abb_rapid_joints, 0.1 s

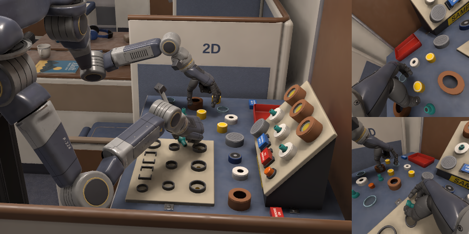R joints 10 35 -66 86 41 -50 41, 428 169 43, -28 53 -80, 89 46 0, 12, tips 15 28 123, 16 66 124, 6 43 73, -10 40 65, -22 39 59. L joints 83 46 -75 99 44 -70 3, 484 379 59, 0 0 -100, -100 0 0, 65, tips 15 -7 125, 24 -86 125, 6 -87 125, -10 -40 66, -21 -39 60. Torso joints 620. Base. Camera 489 -989 699, -6 89 -46, 100 7 0
T_ROB_R: MoveAbsJ [10.5,35.4,-66.4,86.2,40.6,-50.4,40.8], vmax, fine, tool0;
T_ROB_R: g_MoveTo 12.4;
T_ROB_R: Set_thumb [15.3,27.6,123.3];
T_ROB_R: Set_index [15.6,66.5,124.3];
T_ROB_R: Set_middle [6.4,43.3,73.3];
T_ROB_R: Set_ring [-9.7,40.2,65.2];
T_ROB_R: Set_little [-21.5,39.2,58.8];
T_ROB_L: MoveAbsJ [83.0,46.0,-75.2,99.0,44.4,-70.0,3.2], vmax, fine, tool0;
T_ROB_L: g_MoveTo 65.0;
T_ROB_L: Set_thumb [14.9,-6.7,124.7];
T_ROB_L: Set_index [24.0,-86.4,125.4];
T_ROB_L: Set_middle [6.0,-86.9,125.0];
T_ROB_L: Set_ring [-9.6,-40.4,66.1];
T_ROB_L: Set_little [-21.2,-39.3,59.6];
Set_torso [619.6];
Set_base [0.0,0.0,0.0];

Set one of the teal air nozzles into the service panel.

T_ROB_R: MoveAbsJ [10.4,34.6,-66.7,85.3,40.4,-49.3,40.0], vmax, fine, tool0;
T_ROB_R: g_MoveTo 18.9;
T_ROB_R: Set_thumb [15.4,22.7,124.0];
T_ROB_R: Set_index [15.4,70.3,124.9];
T_ROB_R: Set_middle [6.4,43.4,73.9];
T_ROB_R: Set_ring [-9.7,40.2,65.4];
T_ROB_R: Set_little [-21.5,39.4,59.6];
T_ROB_L: g_MoveTo 64.8;
T_ROB_L: Set_thumb [14.9,-6.8,124.7];
T_ROB_L: Set_index [23.9,-87.2,125.3];
T_ROB_L: Set_middle [6.0,-87.1,125.0];
T_ROB_L: Set_ring [-9.8,-40.6,65.8];
T_ROB_L: Set_little [-20.8,-39.4,60.0];
